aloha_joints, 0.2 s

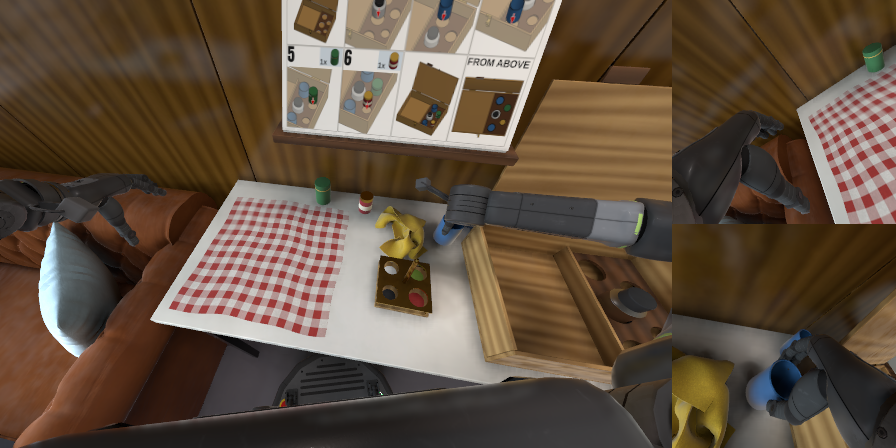R joints 86 65 -106 120 36 -88 114, 438 -366 87, 7 -8 -99, 64 -76 10, 52, tips 15 13 124, 24 80 125, 6 80 125, -10 43 56, -22 41 51. L joints 89 91 -85 126 68 -50 33, 422 357 224, 17 -3 -99, -97 17 -17, 96, tips 15 12 123, 21 -106 124, 4 -106 125, -13 -107 122, -28 -104 102. Torso joints 306. Base. Camera 82 -7 589, 61 -6 -79, -9 -100 0
[1.559, 1.597, -1.481, 2.202, 1.190, -0.880, 0.578, 1.00, 0.015, 0.012, 0.123, 0.021, -0.106, 0.124, 0.004, -0.106, 0.125, -0.013, -0.107, 0.122, -0.028, -0.104, 0.102, 1.497, 1.137, -1.847, 2.091, 0.629, -1.543, 1.984, 0.54, 0.015, 0.013, 0.124, 0.024, 0.080, 0.125, 0.006, 0.080, 0.125, -0.010, 0.043, 0.056, -0.022, 0.041, 0.051, 0.306, 0.000, 0.000, 0.000]

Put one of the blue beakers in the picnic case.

[1.559, 1.597, -1.481, 2.203, 1.190, -0.880, 0.578, 1.00, 0.015, 0.012, 0.123, 0.021, -0.106, 0.124, 0.004, -0.106, 0.125, -0.013, -0.107, 0.122, -0.028, -0.104, 0.102, 1.524, 1.188, -1.828, 2.172, 0.651, -1.578, 1.968, 0.38, 0.018, 0.048, 0.115, 0.022, 0.065, 0.122, 0.006, 0.061, 0.120, -0.010, 0.044, 0.056, -0.021, 0.041, 0.051, 0.306, 0.000, 0.000, 0.000]
